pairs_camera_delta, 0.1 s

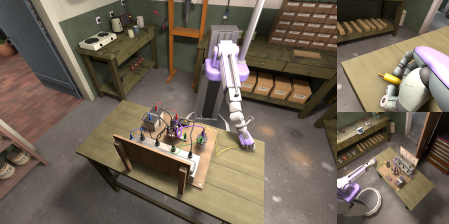R 551 223 1051, 43 58 69, 15 71 -69, 7, tips 18 29 104, 18 66 104, 6 36 87, -9 32 79, -18 32 71. Base. Camera 1762, -2 -69 -72

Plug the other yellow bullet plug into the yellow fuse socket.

position x=+1 y=+1 z=+2 rotation rx=+0.0 ry=-0.1 rz=-0.1 grip=-1 thumb thumb_x=+0 thumb_y=+2 thumb_z=+1 index index_x=+0 index_y=+0 index_z=+1 middle middle_x=+0 middle_y=+0 middle_z=+0 ring ring_x=+0 ring_y=+0 ring_z=+0 little little_x=+0 little_y=+0 little_z=+0 | base forward=+0 left=+0 turn_left=+0.0
